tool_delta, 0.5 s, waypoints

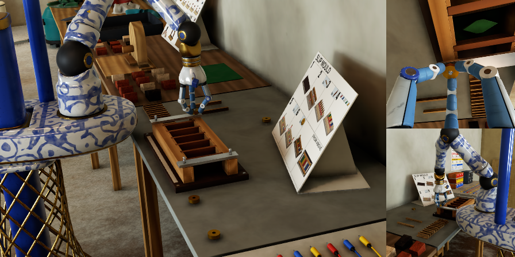R -40 689 1902, 0 100 -1, -91 1 41, 23, tips 0 -20 145, 18 6 145, -15 12 145. Base. Camera 1638, -2 37 93, 100 7 0

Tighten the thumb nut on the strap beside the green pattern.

R497503498500499446512t500493501i506506501m493503501 B500500500
